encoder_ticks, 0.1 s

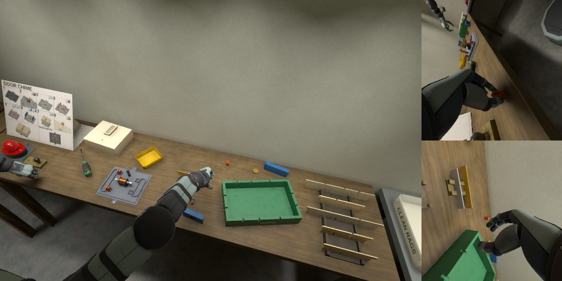R joints 126 37 14 79 15 1 -72, 642 -430 150, 16 -44 -88, 94 34 0, 34, tips 13 16 104, 20 62 106, 6 63 105, -8 34 55. L joints 111 47 -7 71 -38 -38 -108, 499 420 24, 27 6 -96, -19 98 0, 5, tips 13 -25 105, 13 -49 106, 6 -36 61, -8 -34 55. Torso joints 780. Base. Camera 122 -534 972, 67 15 -72, 26 -96 5
3480,2469,2203,2944,2214,2061,1231,34,13,16,104,20,62,106,6,63,105,-8,34,55,3311,2586,1974,2858,1616,1619,819,5,13,-25,105,13,-49,106,6,-36,61,-8,-34,55,780,0,0,2048

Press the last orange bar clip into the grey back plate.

3479,2468,2204,2944,2214,2061,1231,34,13,16,104,20,63,106,6,63,105,-8,34,55,3326,2584,1965,2867,1617,1618,820,0,14,-39,101,15,-37,101,6,-36,58,-8,-34,52,780,0,0,2048
